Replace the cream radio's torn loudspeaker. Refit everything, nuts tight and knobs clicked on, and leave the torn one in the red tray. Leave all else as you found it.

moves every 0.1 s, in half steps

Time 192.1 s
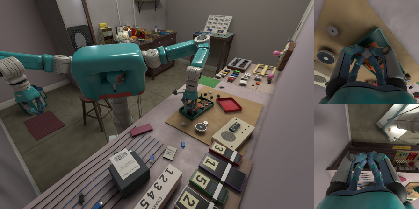C538 R357607377500600500599500516005t500491624i509500624m500509623r491500623e294555413 L542635416500600500425500566017t500516622i515500622m500485622r484500622e565566482

L498502501500484500500
L498502501499452503500r526500484
L498504501501418502500i475500483m500527481r528500482
L498504501501402502500t500479487i472500480m500530478r531500479
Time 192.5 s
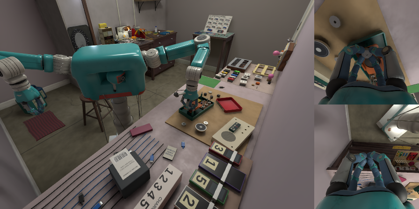C538 R357607378500600500599500516005t500491624i509500624m500509623r491500623e294555413 L542635416500600500407500537017t500516622i515500622m500485622r484500622e565566483

L498504501500404500500t500477485i469500477m500533475r533500475
L498502501500434500500t500476484i468500476m500534473r535500474
L498502501501470502500
Lr534500474
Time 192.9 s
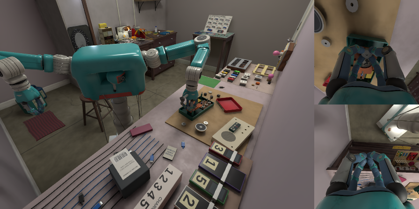C538 R357607377500600500599500516005t500491624i509500624m500509623r491500623e294555413 L542635416500600500401500490016t500515622i515500621m500485622r485500622e565566483

L498502501500498500500
hold
hold
Lt500481489i474500483m500528481r527500482
L498498501500502500500t500493497i490500495m500510495r510500495
